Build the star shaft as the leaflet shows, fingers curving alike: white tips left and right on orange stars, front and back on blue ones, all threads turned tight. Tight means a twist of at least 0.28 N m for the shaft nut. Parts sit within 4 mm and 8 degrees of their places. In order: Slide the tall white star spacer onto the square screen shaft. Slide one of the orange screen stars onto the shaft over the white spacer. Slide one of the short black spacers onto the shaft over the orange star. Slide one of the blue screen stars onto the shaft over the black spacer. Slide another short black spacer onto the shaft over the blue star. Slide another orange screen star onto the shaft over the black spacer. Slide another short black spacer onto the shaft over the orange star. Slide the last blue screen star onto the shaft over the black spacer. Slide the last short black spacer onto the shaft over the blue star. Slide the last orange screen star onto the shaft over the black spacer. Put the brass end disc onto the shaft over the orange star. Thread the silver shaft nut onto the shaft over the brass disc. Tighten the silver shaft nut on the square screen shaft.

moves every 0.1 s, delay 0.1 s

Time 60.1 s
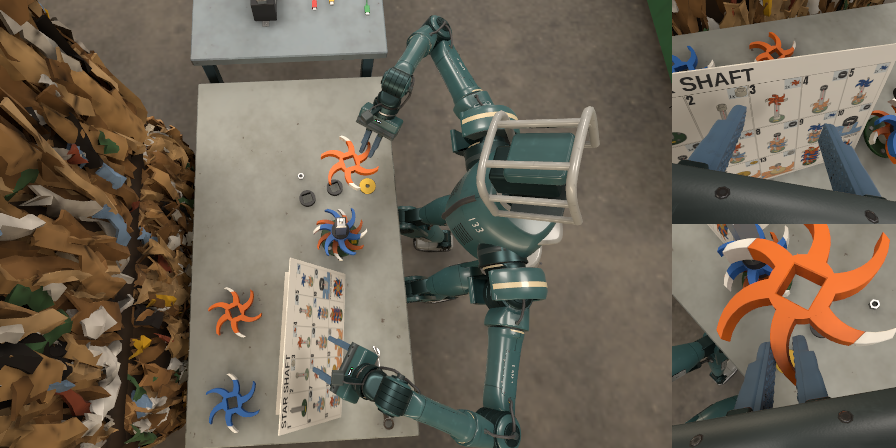C575 R527773374469582453416499554017e579758462 L495755241437570533546500589066e591754200

R499497451500510500500 L496503476500495501500
R499499451499509500500 L498503487
R499500452499509500500
R498502456499508501500
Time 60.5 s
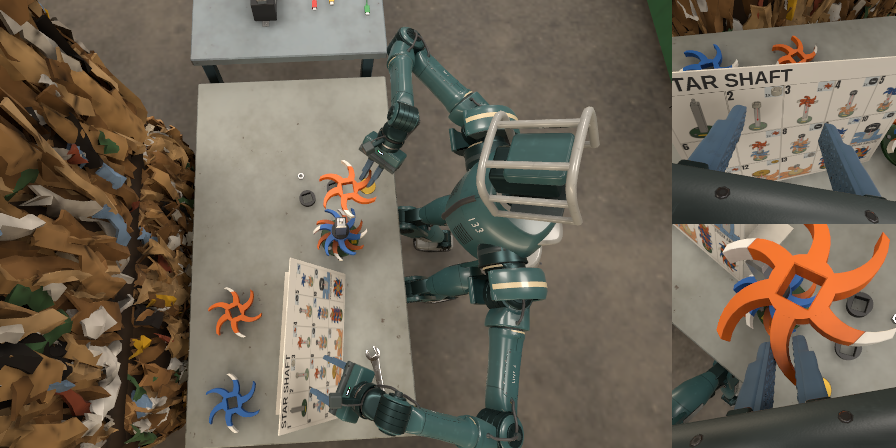C575 R526772352463583458424500565017e557753448 L494756232434570529540500591066e593755200

R499502461499506501500
R499502470500505500500
R499501479500504500500
R500501488
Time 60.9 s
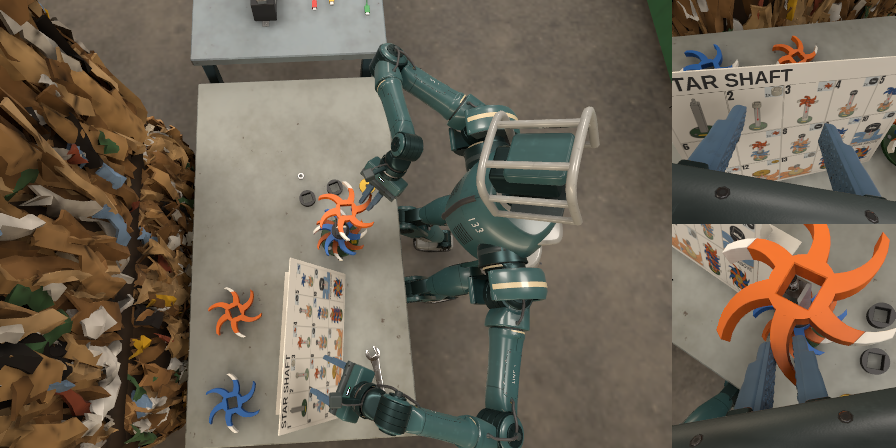C575 R525773337459583461431499572017e543749432 L494756232434570529540500591066e593755200

hold
L500500500
hold
R499500500
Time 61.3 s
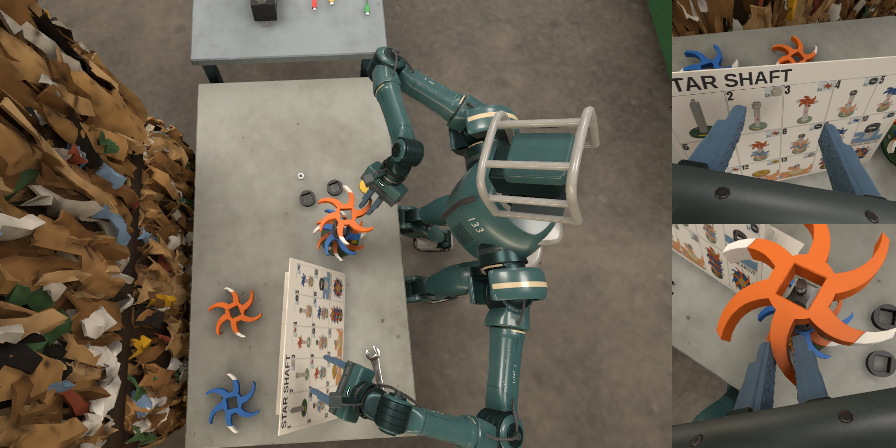C575 R525774335458582461431499573017e541748429 L494756232434570529540500591066e593755200

R497501498499500501500
R494502496
R493506495
R494509496
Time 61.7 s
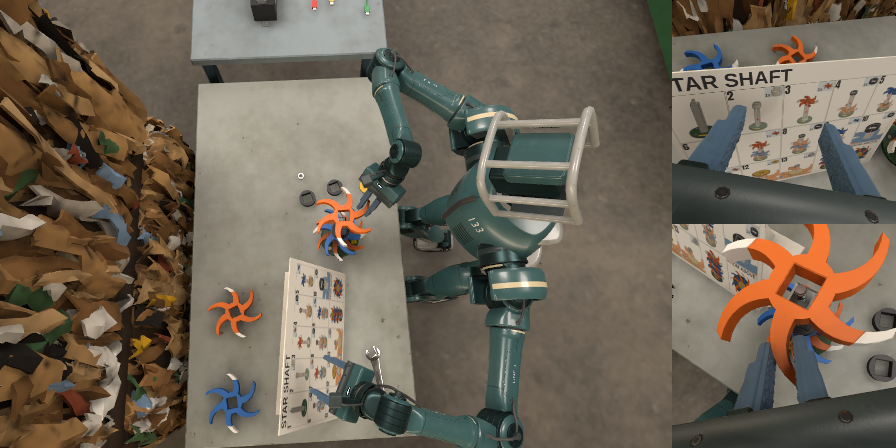C575 R523775334458582461431500573017e541749428 L494756232434570529540500591066e593755200

R497512498
R499514499
R500514499
R500513500
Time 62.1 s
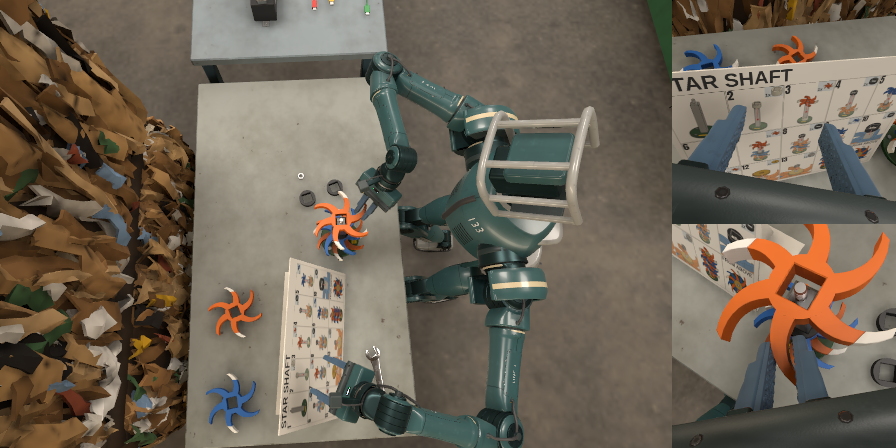C575 R522781333458582461431500573017e540753428 L494756232434570529540500591066e593755200

R500517500
R500522500
R500528500e501513505
R500533501
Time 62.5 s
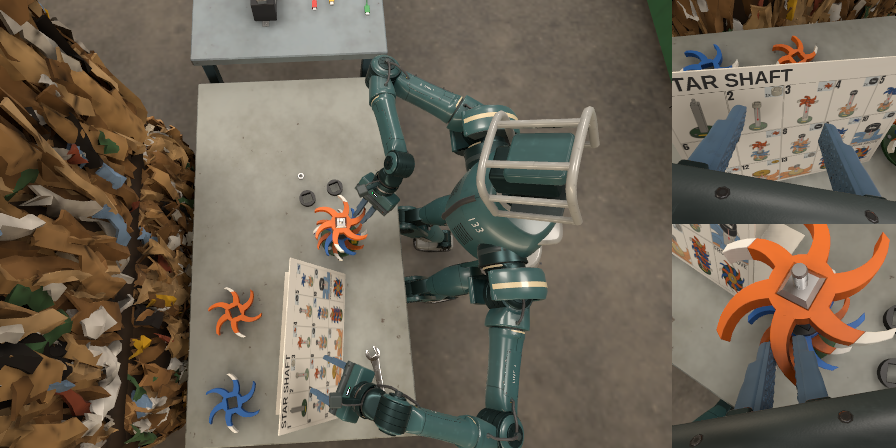C575 R522789333458582461431500572017e540756428 L494756232434570529540500591066e593755200

R500532500
R500525500500500501500
R500517500
R500511500500500500514
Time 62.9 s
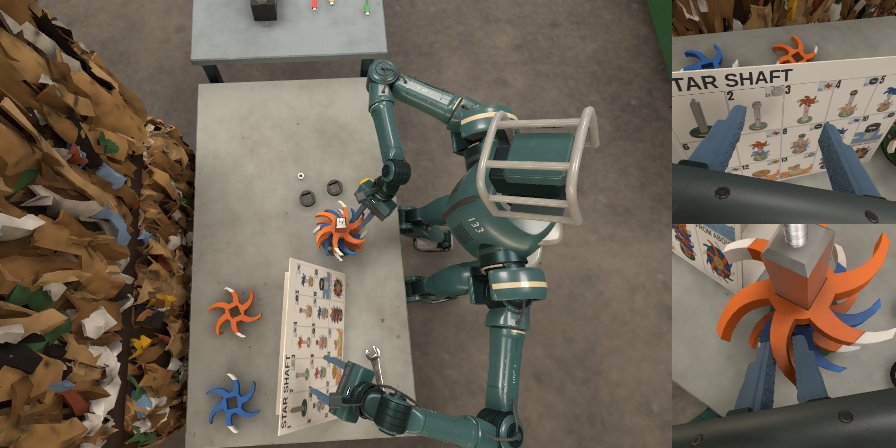C575 R522802333458581460431499572017e540764430 L494756232434570529540500591066e593755200

R500506500
hold
hold
hold
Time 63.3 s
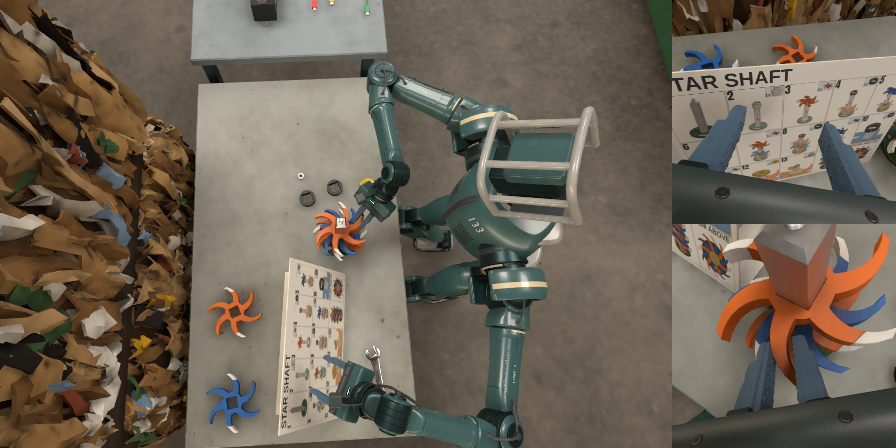C575 R522803333458582460431499572017e541765430 L494756232434570529540500591066e593755200

hold
hold
hold
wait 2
R505490505
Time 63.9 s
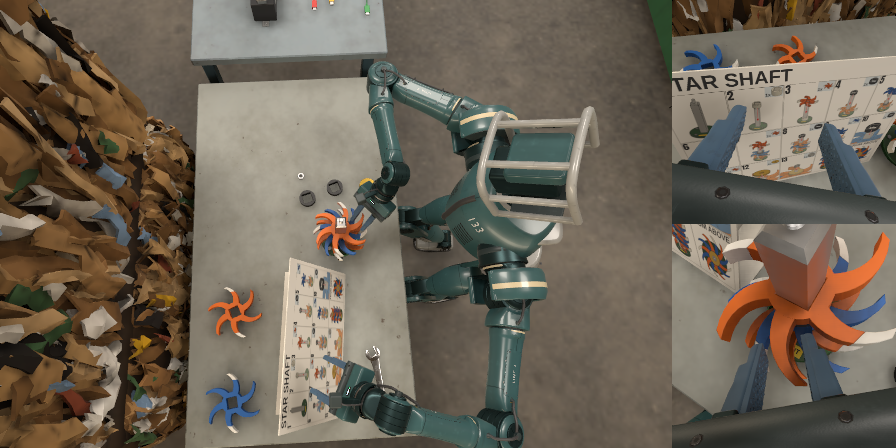C575 R522803333458582460431499572031e541765430 L494756232434570529540500591066e593755200

R509478511
R506468519500499500500
R499464524500497500500e517479524
R482470526500495500500
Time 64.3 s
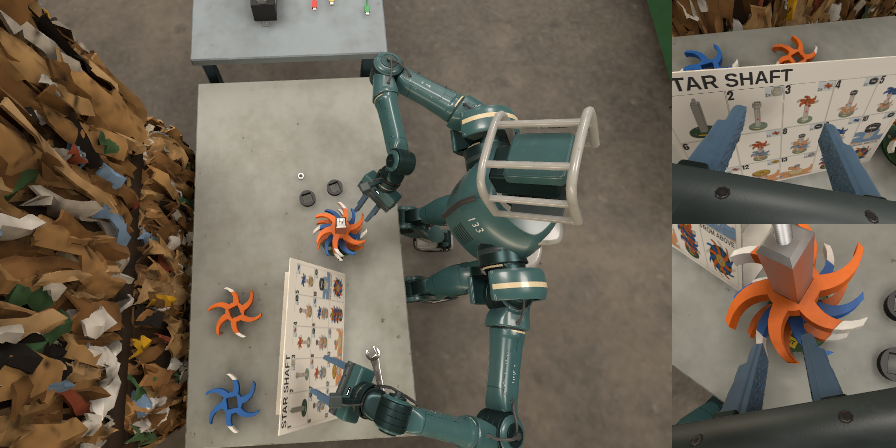C575 R525793339458582460430499572031e543761434 L494756232434570529540500591066e593755200

R465479525500494500540
R455490524500494500540
R453499522500494500535
R453509520500493500500
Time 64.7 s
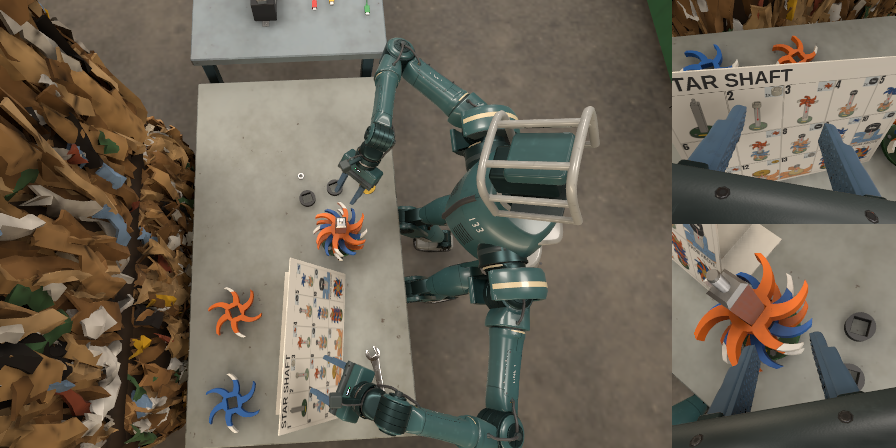C575 R507786351463582456423499564055e552759444 L494756232434570529540500591066e593755200

R455517519500493500500
R458527517500493500500
R464534514500493501500
R471542510501494501500e497515495
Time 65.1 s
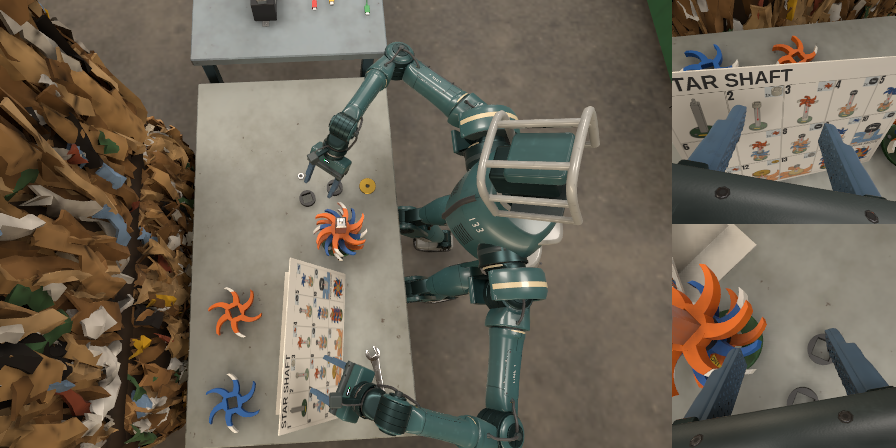C575 R491794358468582453418500557072e552763444 L494756232434570529540500591066e593755200

R478546508501494501500e498515496
R486546505500494501500
R492543503500495500500
R496533501500497500500
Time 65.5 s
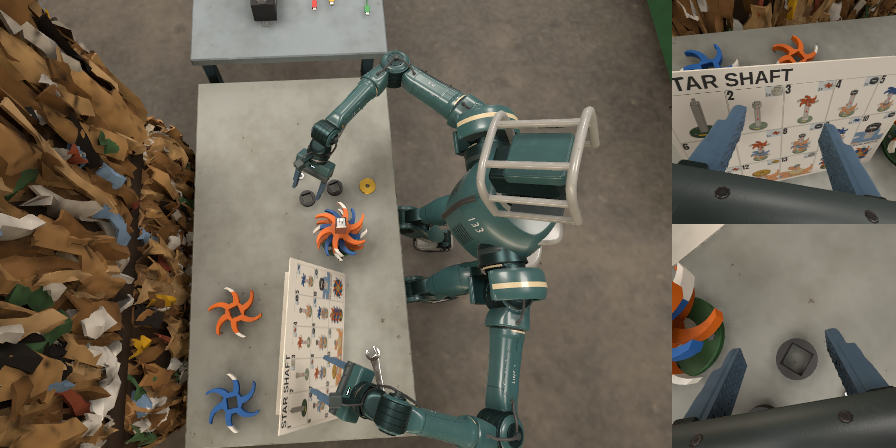C575 R482816362472582450412500548072e551773442 L494756232434570529540500591066e593755200

R498524500 L500500500
R500513500500499501500
R500504500
R500500500
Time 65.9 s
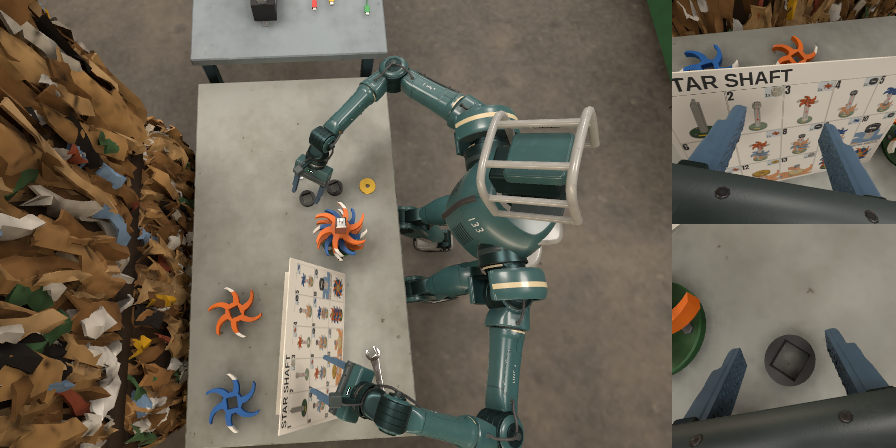C575 R482822362472582450412499547072e551775442 L494756232434570529540500591066e593755200

hold
R500501500
R501507500500500499500
R501515500501501499500
R500519500
R500519500
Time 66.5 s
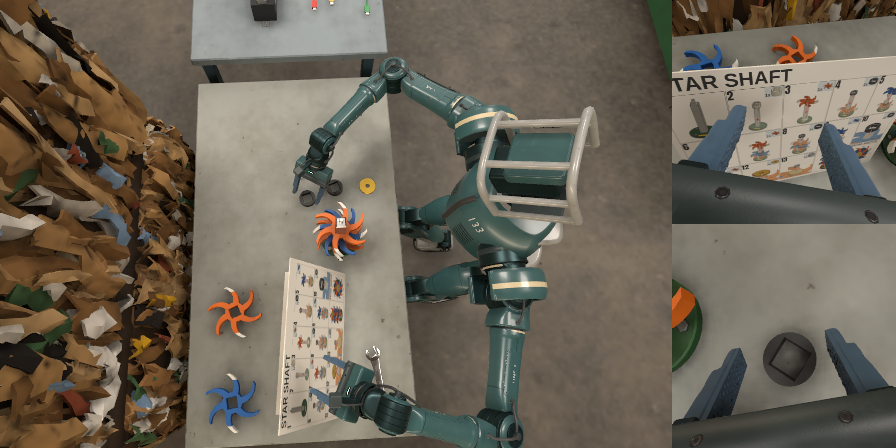C575 R482825362473582450412499547072e551777441 L494756232434570529540500591066e593755200

R500515500
R500509500
hold
hold
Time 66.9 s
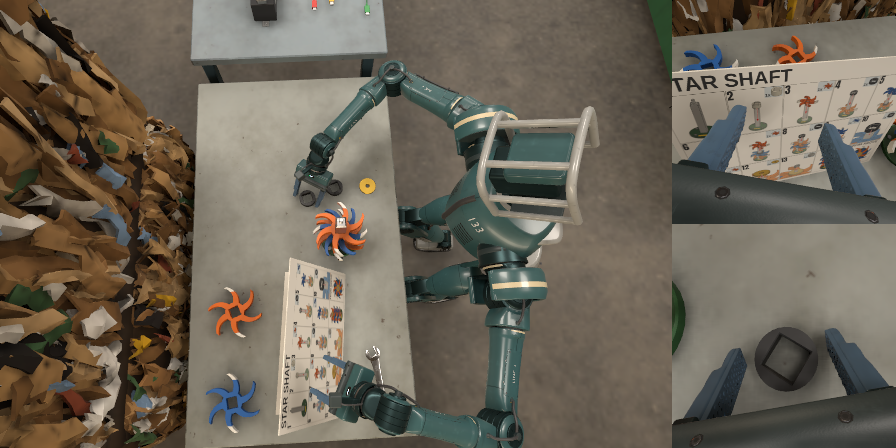C575 R482832362473582450412499547072e551779441 L494756232434570529540500591066e593755200

R500500500500500500460
R500500500500500500460
R500500500500500500460
R500500500500500500460
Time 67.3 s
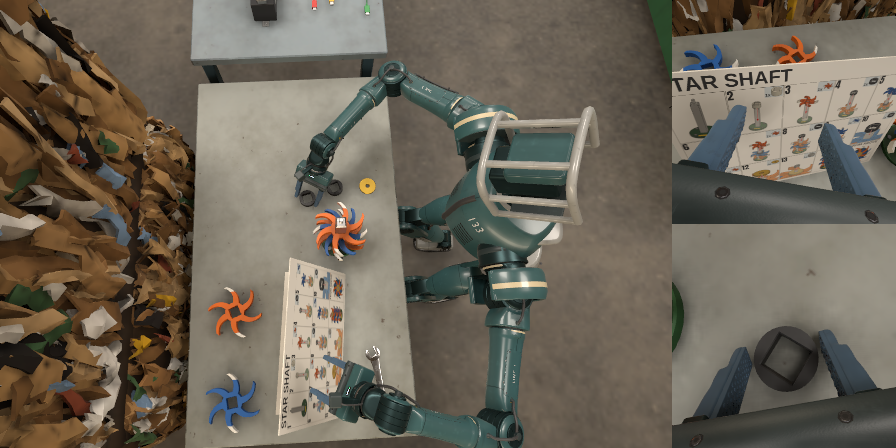C575 R482832362473582450412499547057e551779441 L494756232434570529540500591066e593755200

R500500500500500500490
R500500500500500500490
R500500500500500500490
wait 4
R500488500
R500475500
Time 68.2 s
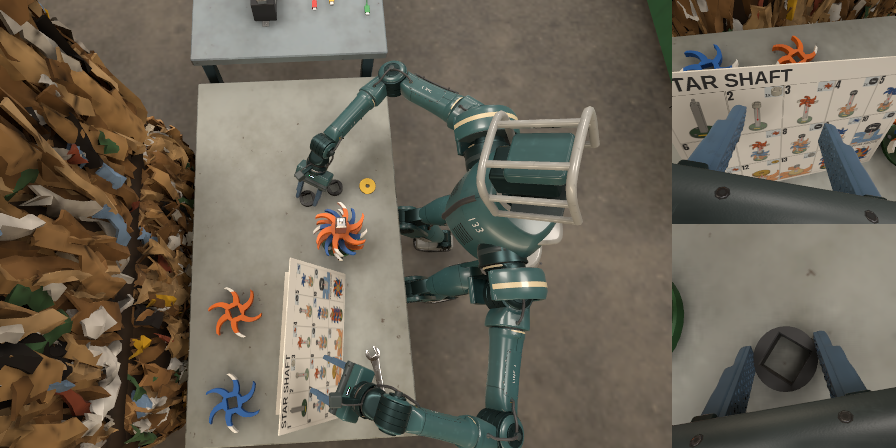C575 R482832362473583451412499547052e551779441 L494756232434570529540500591066e593755200

R501461499500502500500
R502454498500504500500
R503450496500504500500
R504449494500505500500
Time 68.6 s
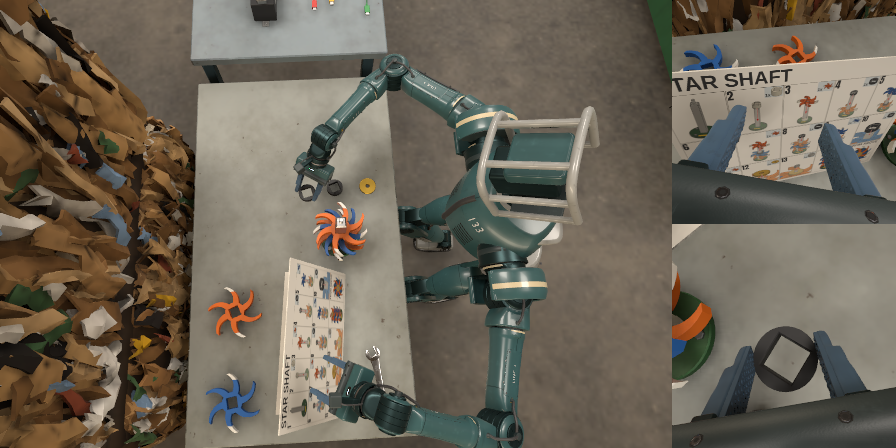C575 R483814361470582452414499551052e551773442 L494756232434570529540500591066e593755200

R506450491500506500500e495476498
R508452489500506500500
R512453486500506499500
R514455482499506500500
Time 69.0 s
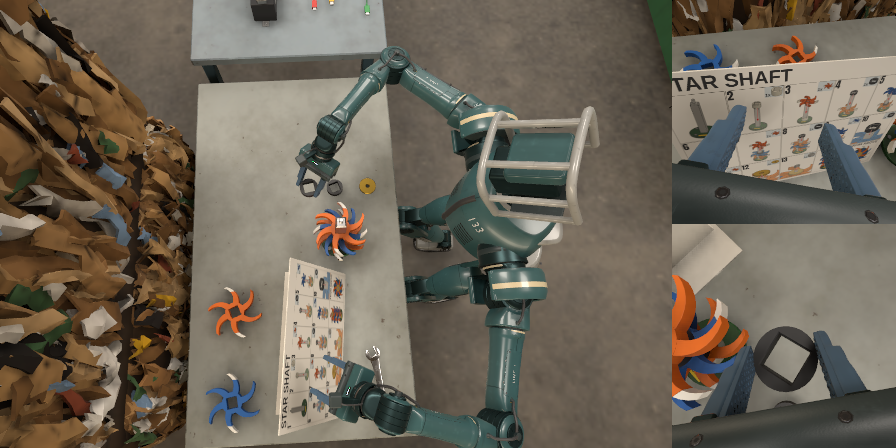C575 R486793357466582454419499558052e549764441 L494756232434570529540500591066e593755200

R517460478500506500500
R521464474500506500500
R525472469500506500500
R528480466500505500500
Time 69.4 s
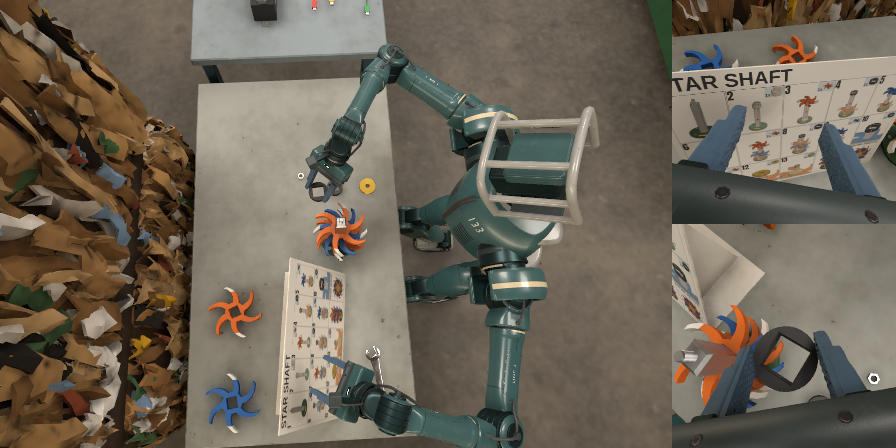C575 R495775345461582458425499567052e544753434 L494756232434570529540500591066e593755200

R527490466500504500500
R525497469500504500500
R520502476500503500500
R514504483
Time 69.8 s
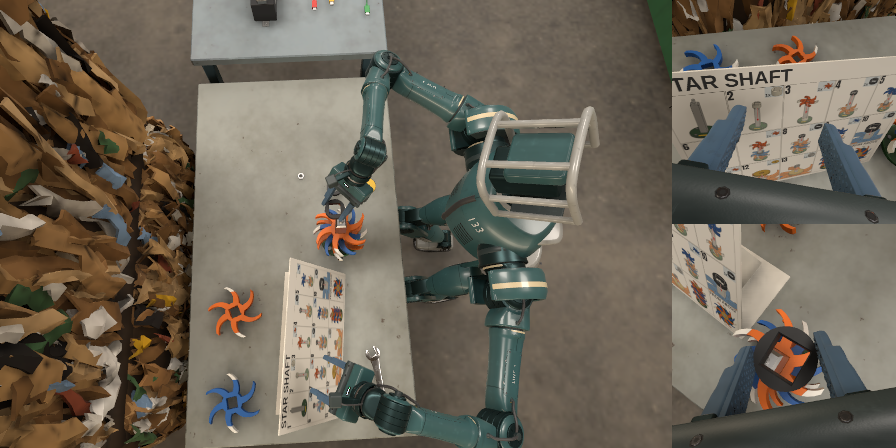C575 R504772333459582460429499570052e540749427 L494756232434570529540500591066e593755200

R507503491499501500500
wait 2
R500500500
hold
R501502499501500499500
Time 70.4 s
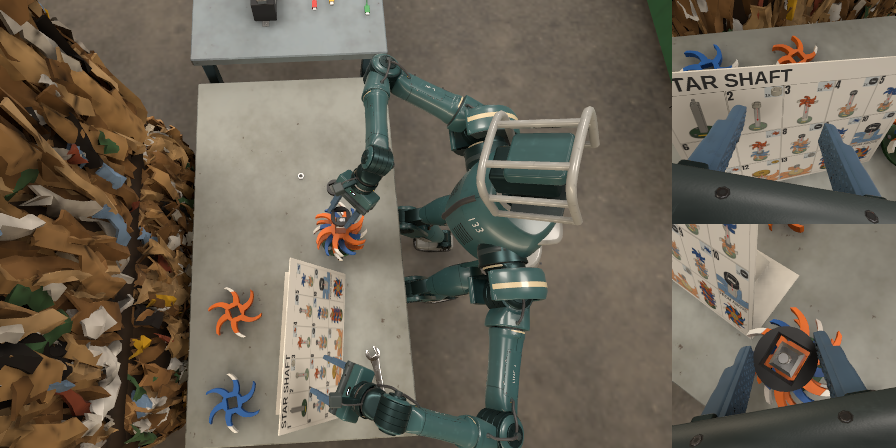C575 R507773329458582460430499571052e538748423 L494756232434570529540500591066e593755200

R501505498e499498497
R501508497501500500500e499499497
R501510498501500500500e499502499
R501513499
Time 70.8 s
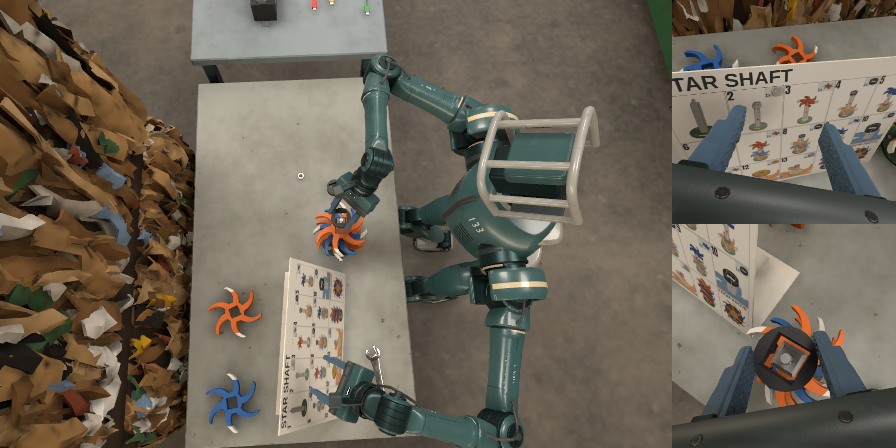C575 R507776328459582461430499571052e538748422 L494756232434570529540500591066e593755200

R500514500
R500514500
R500514500
R500515500
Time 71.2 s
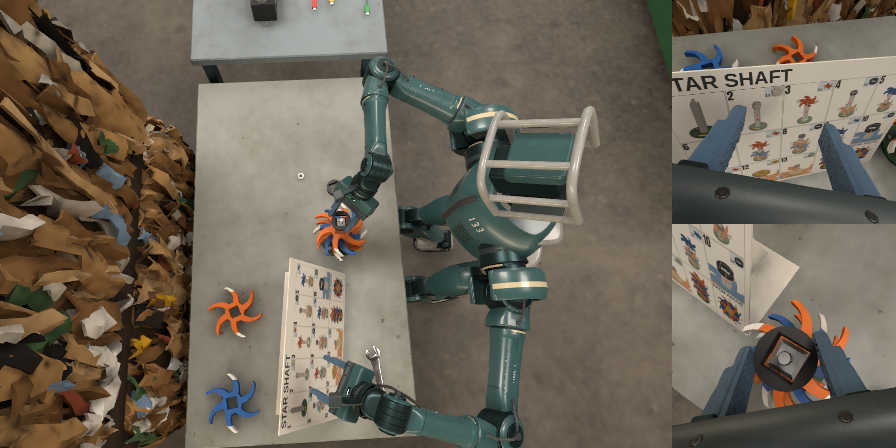C575 R508781328459583461430499571052e537751423 L494756232434570529540500591066e593755200

R500517501
R500522501
R501526500
R500524500
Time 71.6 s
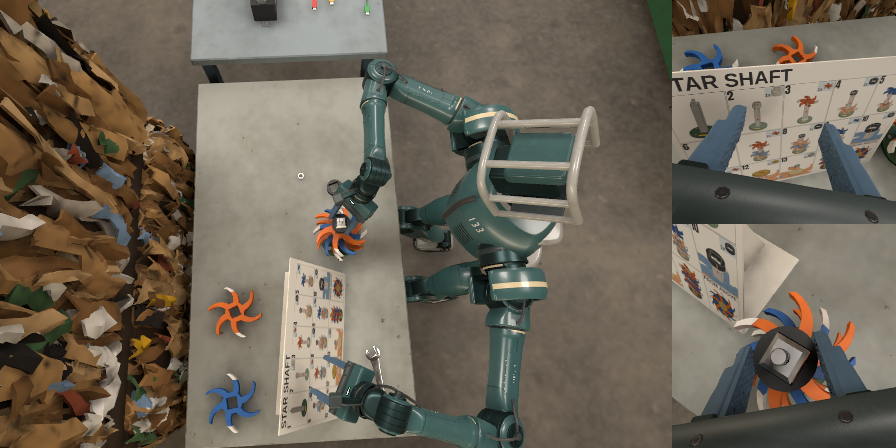C575 R508790328459583461430499571052e537756424 L494756232434570529540500591066e593755200

R500519500
R500513500
R500509500500500500514
hold
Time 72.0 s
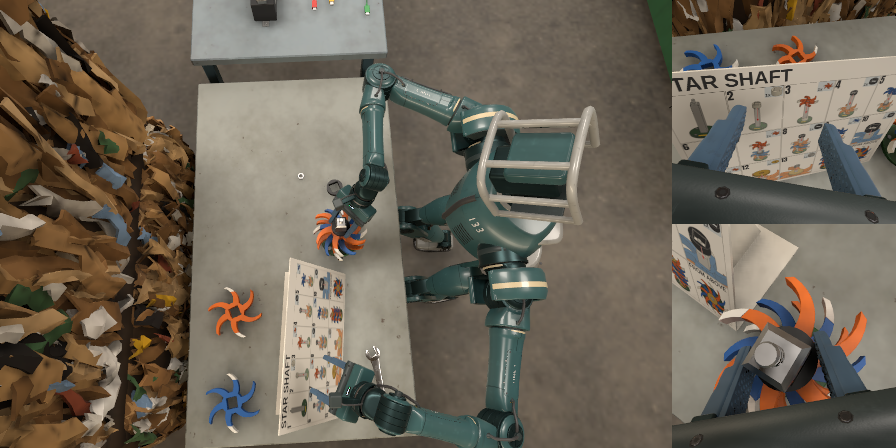C575 R508797328459583461430499571052e537760424 L494756232434570529540500591066e593755200

hold
hold
hold
R500500500
hold
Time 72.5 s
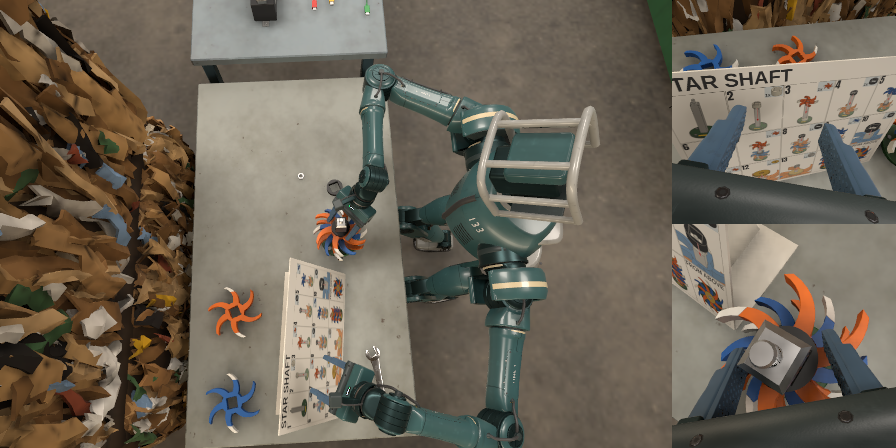C575 R508798328459583461430499571066e537760424 L494756232434570529540500591066e593755200

hold
R505491505
R509481510
R511470516500502501500e508481515
R512464520499503501500
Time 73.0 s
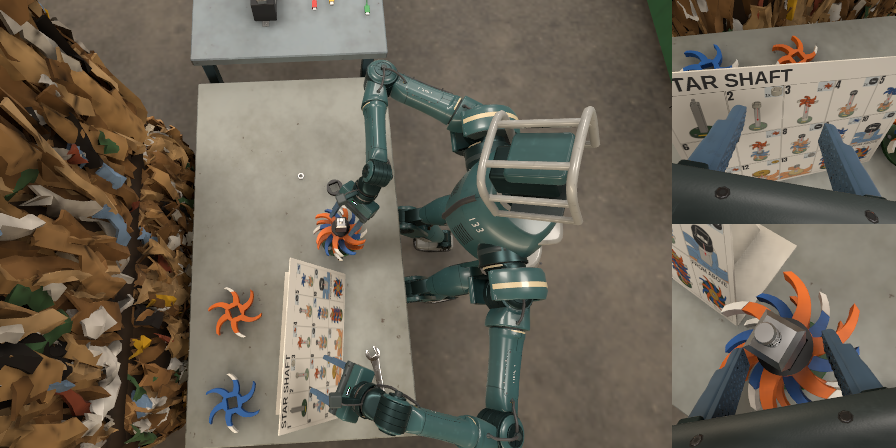C575 R511791332458582461431499572066e539756428 L494756232434570529540500591066e593755200

R507461526498506502500
R500462529497508502500
R494464532497509503500
R491466533497510503500
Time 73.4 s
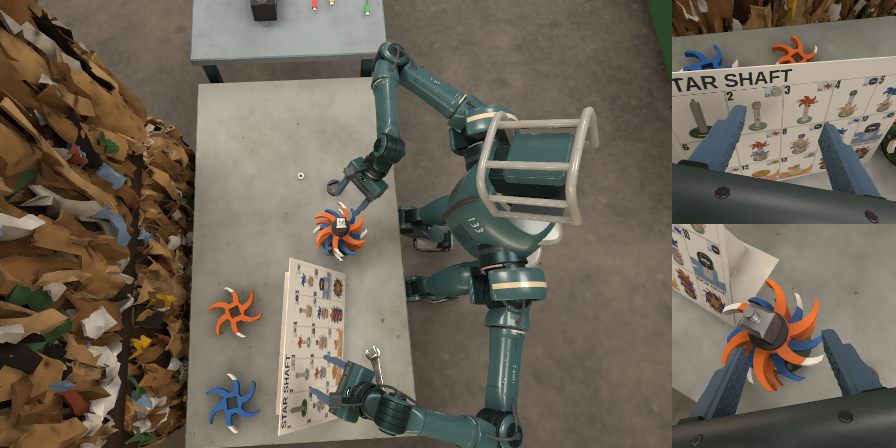C575 R512776343453580463438499578066e544750435 L494756232434570529541500591066e593755200

R489468535497510504500
R488469537498510504500
R487473539498510504500
R486476539498510504500e522496521
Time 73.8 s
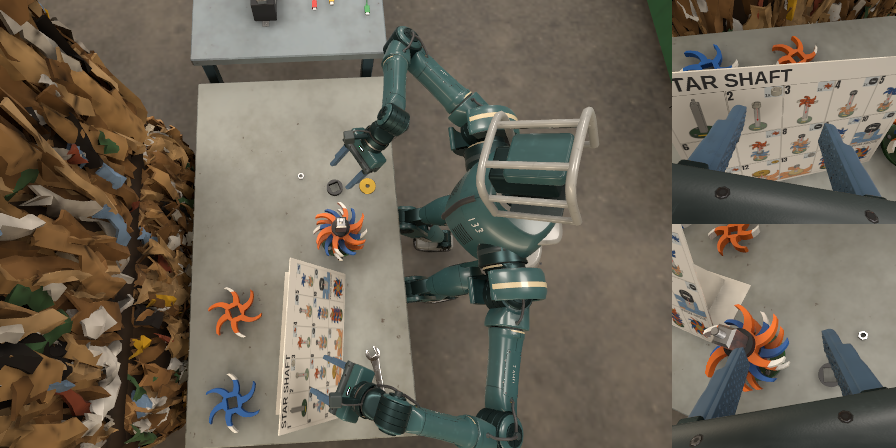C575 R507761361441575468452499588066e556747446 L494756232434570529540500591066e593755200

R486483538498509503500
R488490536499507503500
R491499529499505502500
R495504520499503502500
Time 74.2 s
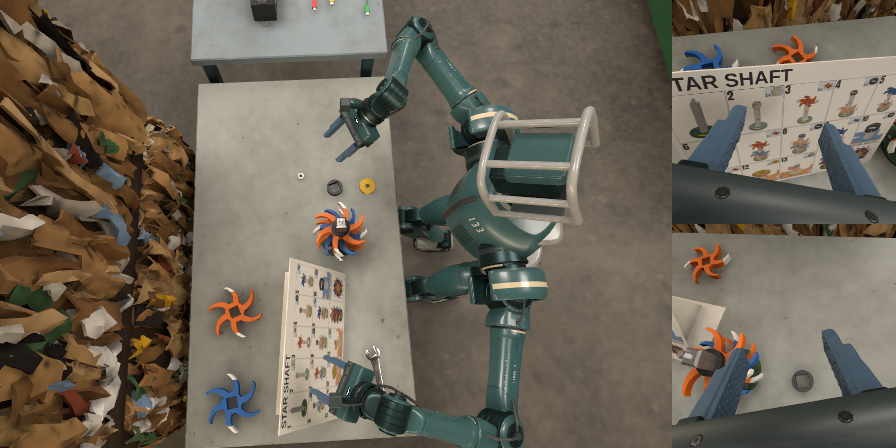C575 R503756375435572473461499592066e563747452 L494756232434570529540500591066e593755200

R498504510500502501500
hold
hold
hold
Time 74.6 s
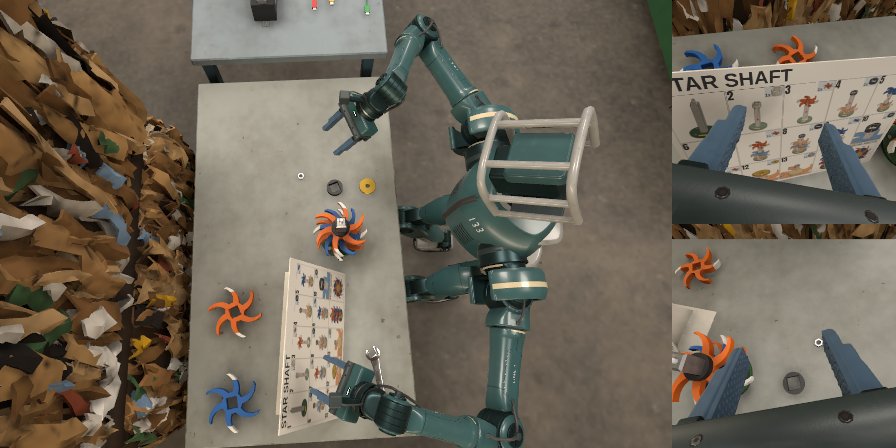C575 R502757378434571474463499593066e566749455 L494756232434570529540500591066e593755200

B499502498
B497505494
B495509489
B494513485
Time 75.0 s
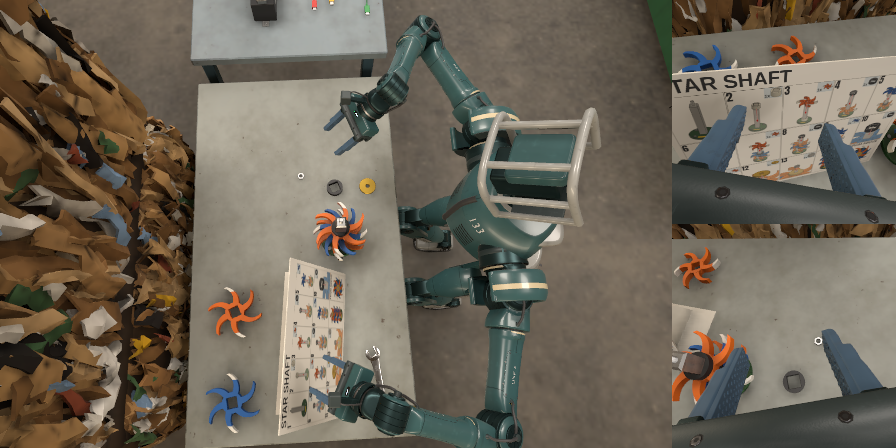C575 R504757378434571476465499594066e570749454 L493756233435570530542500591066e592755198

B493516480
B491519476
B489522472
B488525469
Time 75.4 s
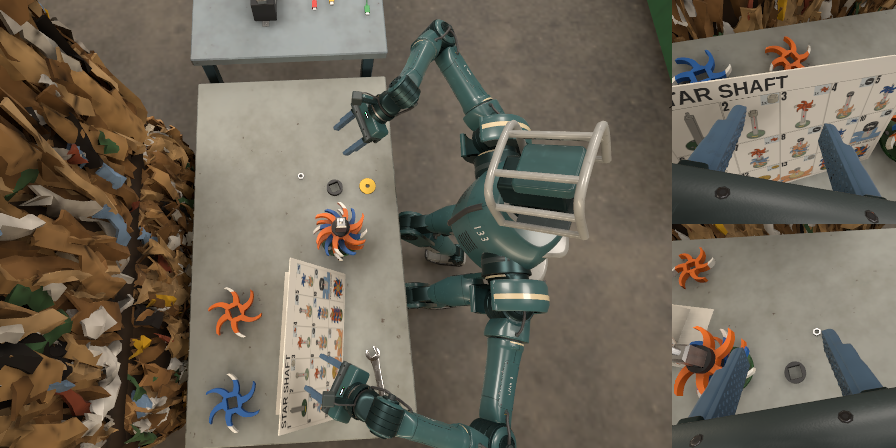C575 R510757379432571479470499595066e578749451 L491756234437570534547500588066e588755194

B487528466
B487531463
B486533459
B485534457
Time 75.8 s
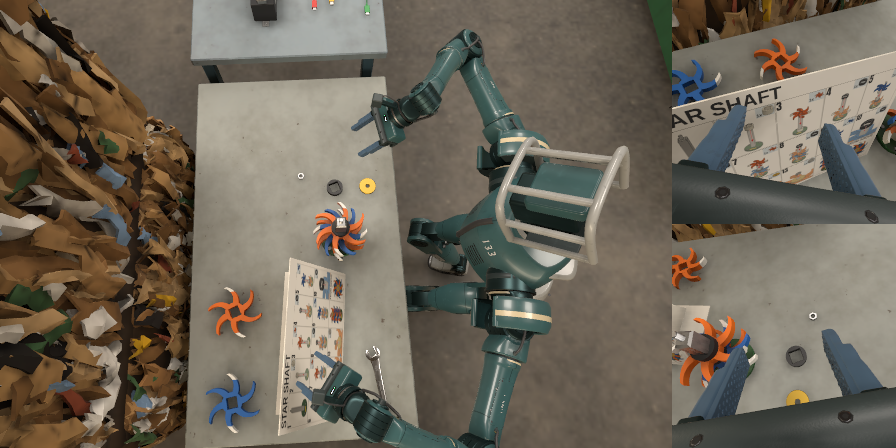C575 R522757377431571487481499598066e596749443 L487756236441570540556500583066e580755186

B483536455
B483538454
B483539453
B483539452
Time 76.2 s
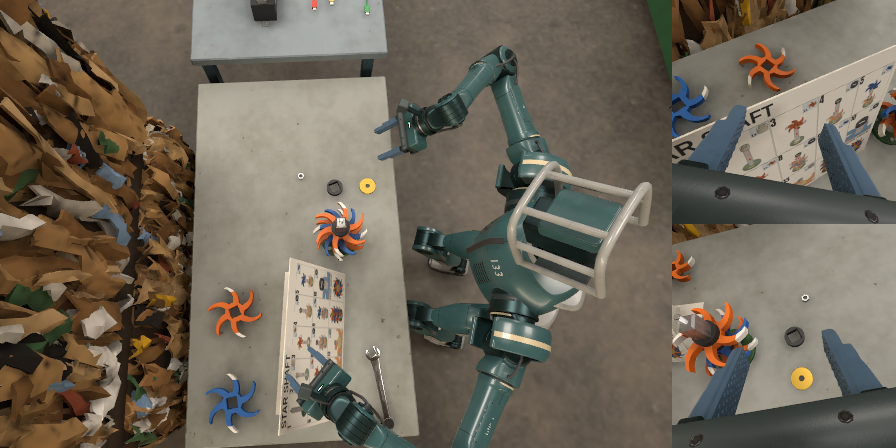C575 R536757375429571496494499600066e618749429 L482756239447570548567500574066e567755178

B482539451
B482540451
B483540452
R499500500 B483539453
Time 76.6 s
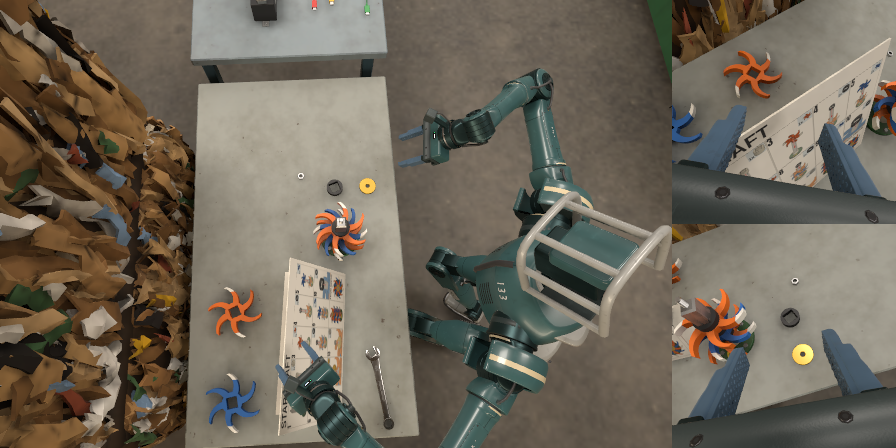C575 R551757370430571507509499600066e640749412 L477756243455570555577500563066e553755170

B484537454
B484536455
B485534458
B485532460
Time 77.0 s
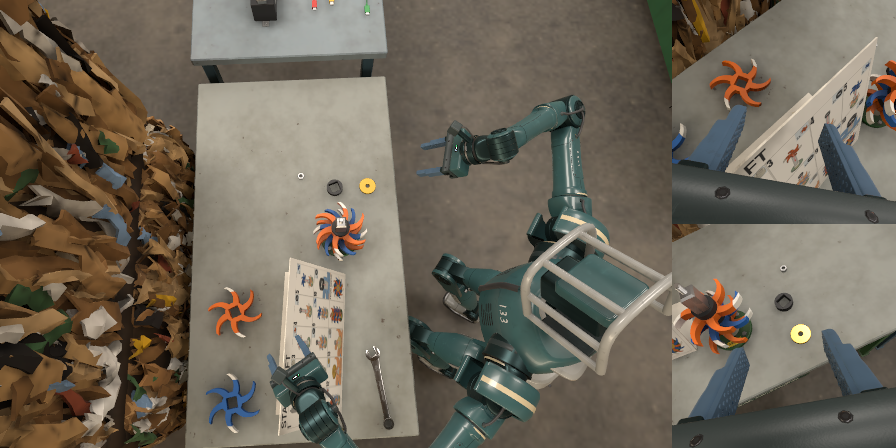C575 R564757362432571518524499597066e661749387 L472756248464570562586500551066e534755164

B486530463
B488527466
B489524470
B490521474
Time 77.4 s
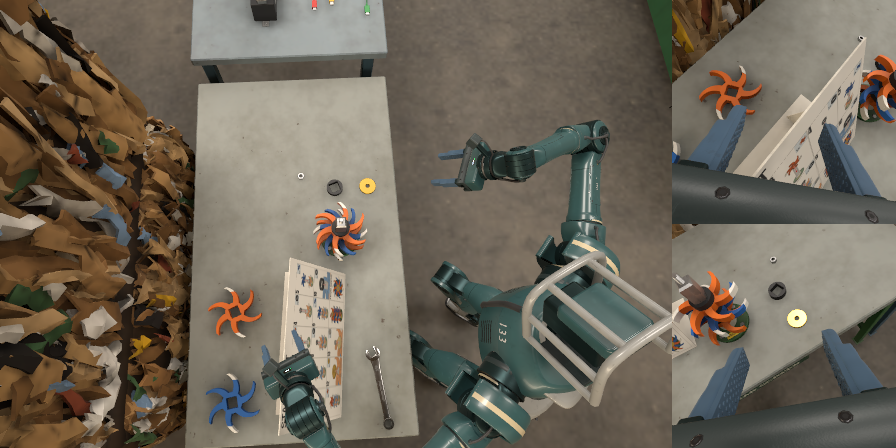C575 R572757356434571524533499594066e670749374 L470756252470570565591500542066e525755162

B491518478
B493515482
B495511486
B497508490
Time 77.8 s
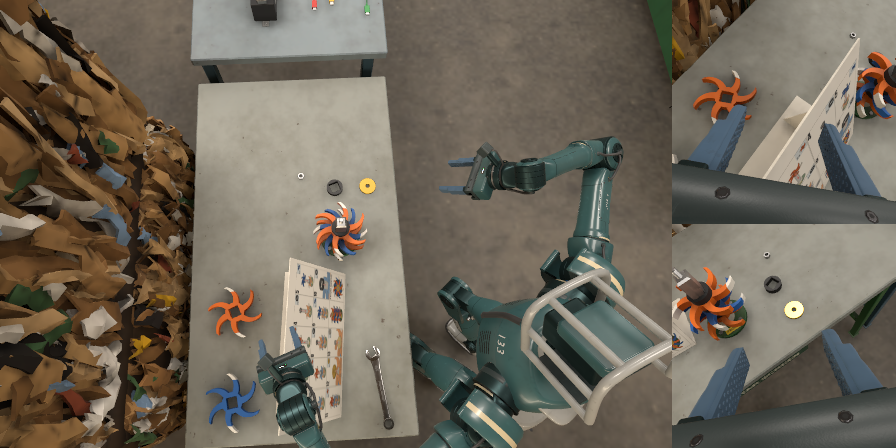C575 R578757352435571528539499592066e677749361 L469756254474570567593500536066e516755161

hold
hold
hold
hold
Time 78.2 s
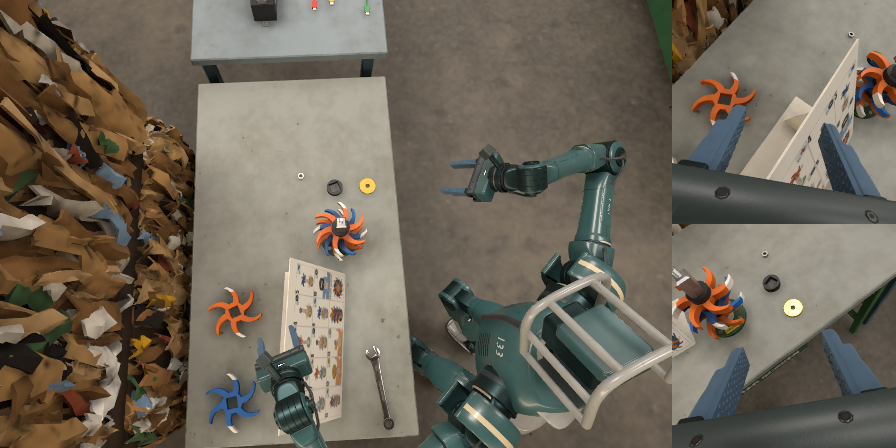C575 R578757351436571529540499592066e678749360 L469756255474570567594500535066e515755161

hold
L488500497500500500470
L475500495499500500500
L463501491
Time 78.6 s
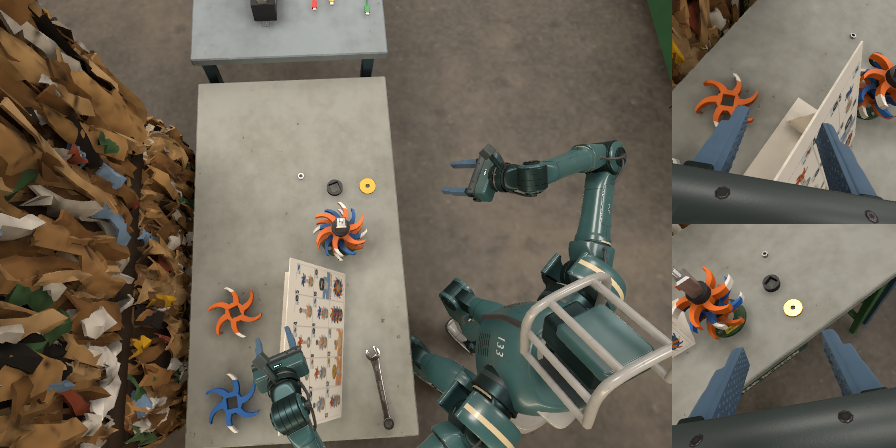C575 R578757351436571529540499592066e678749360 L463756254475570567594500535052e514755163

L455501486498499499500
L452501481
L454502478498499500500
L458505472498499500500
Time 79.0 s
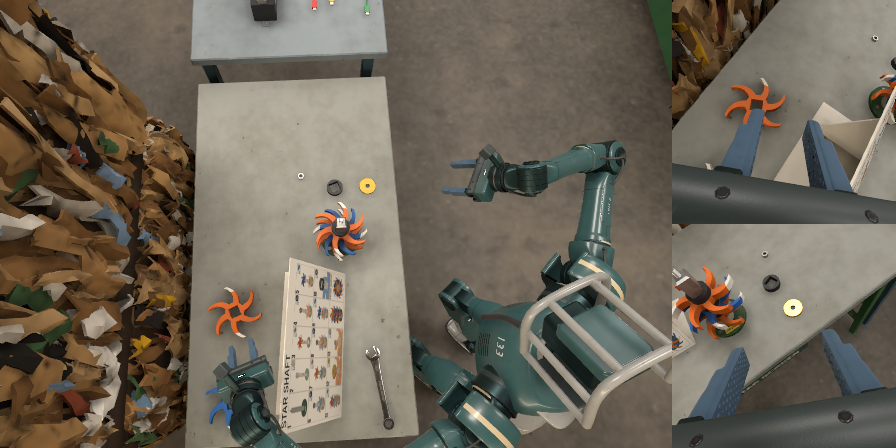C575 R578757351436571529540499592066e678749360 L446757248475572565593500536036e511754169

L463507466498498499500
L470511461497498499500
L477516458497499500500
L485522456497499500500
